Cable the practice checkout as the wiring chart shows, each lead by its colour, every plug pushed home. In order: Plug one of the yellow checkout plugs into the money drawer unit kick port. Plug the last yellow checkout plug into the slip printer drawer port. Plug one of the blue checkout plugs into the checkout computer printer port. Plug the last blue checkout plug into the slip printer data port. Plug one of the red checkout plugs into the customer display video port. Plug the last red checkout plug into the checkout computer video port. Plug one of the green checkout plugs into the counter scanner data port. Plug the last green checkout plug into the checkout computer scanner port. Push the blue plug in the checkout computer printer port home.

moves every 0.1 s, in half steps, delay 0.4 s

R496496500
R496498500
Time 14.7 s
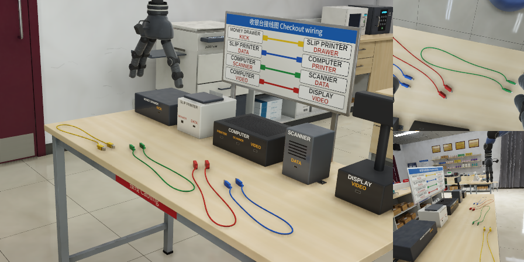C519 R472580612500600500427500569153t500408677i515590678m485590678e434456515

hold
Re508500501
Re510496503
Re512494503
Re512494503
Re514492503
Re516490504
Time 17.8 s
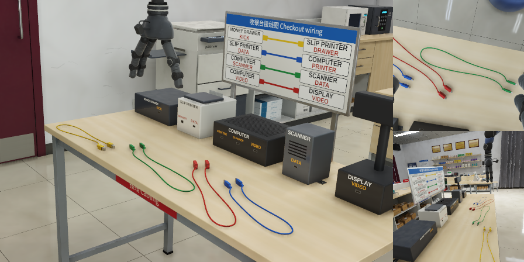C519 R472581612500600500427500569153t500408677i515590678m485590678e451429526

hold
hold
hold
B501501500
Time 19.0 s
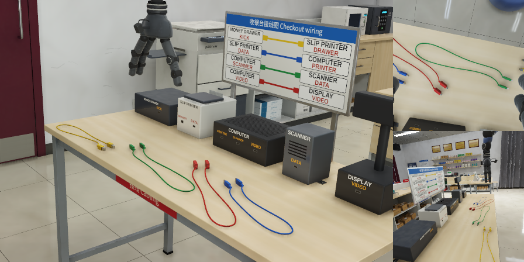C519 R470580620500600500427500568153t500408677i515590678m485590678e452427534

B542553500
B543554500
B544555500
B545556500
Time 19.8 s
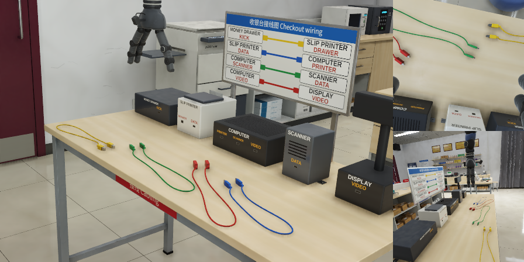C519 R463580672500600500427500569153t500408677i515590678m485590678e444427583

B532540500
B528534500
B522528500
B516521500
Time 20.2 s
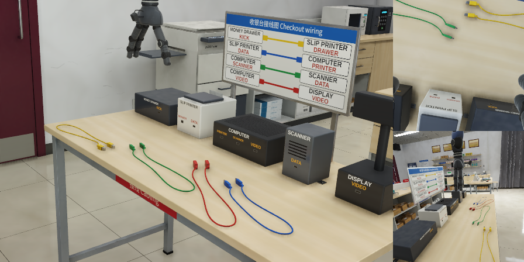C519 R458580700500600500427500569153t500408677i515590678m485590678e440427611

B511513500
B505506500
hold
hold
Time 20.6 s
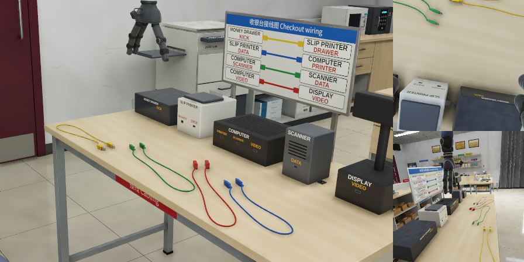C519 R456580717500600500427500569153t500408677i515590678m485590678e437427629

hold
hold
hold
R496496502
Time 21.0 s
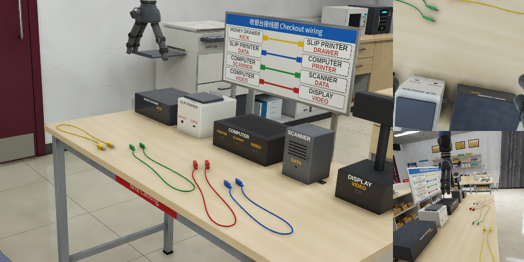C519 R456580719500600500427500569153t500408677i515590678m485590678e436427634

R498496496
R499496492500502500500
R501494492
R501492492500504498500
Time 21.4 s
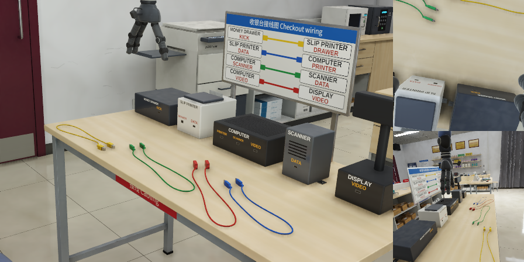C519 R456580720500600500427500569153t500408677i515590678m485590678e436427635

R503492490500504498500
R503492486498506498500
R504492482498506498500e497498492
R506490480500508498500e495496487
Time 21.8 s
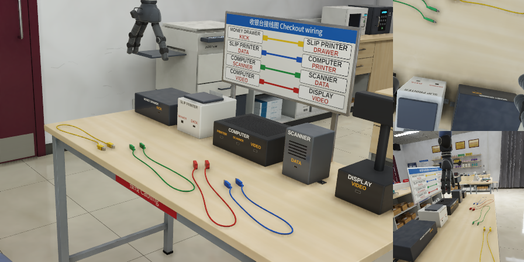C519 R456580718500600500428500569153t500408677i515590678m485590678e436427633

R506488478500508498500
R506488477498508496500
R507490475498510496500
R509488473498510496500e492496477
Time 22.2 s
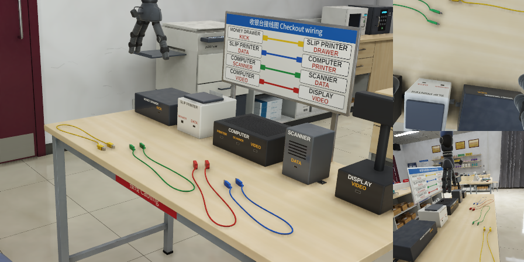C519 R458579715501600499431501573153t500408677i515590678m485590678e435426631

R507488469498510498500e492496479
R507486469498512498500e490494475
R507486467498514496500e493502473
R507488465498514496500e491500471
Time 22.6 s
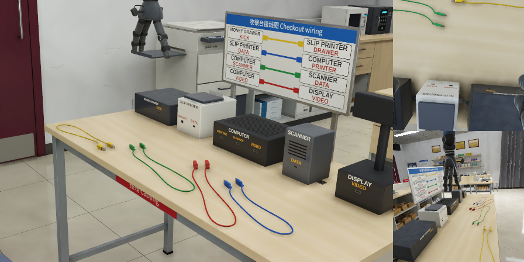C519 R460577710504600499436503577153t500408677i515590678m485590678e434425626

R508488463498514496500e491500473
R508488463500514496500e489500471
R508488461500516498500e489502467
R506488458498516498500e489504467
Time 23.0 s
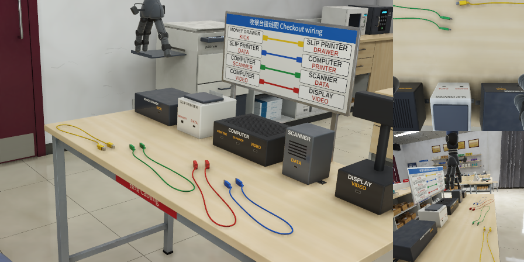C519 R462575703506600498444505583153t500408677i515590678m485590678e431424621

R504488458498516496500e489504467
R502490456498518496500e487506465
R500492458500518498500e487506465
R500494458500518498500
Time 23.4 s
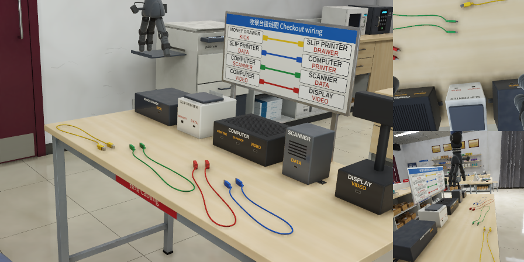C519 R465573694507600498453505588153t500408677i515590678m485590678e428423613

R500494456500518498500
R498496456498518498500
R496496455498520498500
R494496459500520498500e485512464
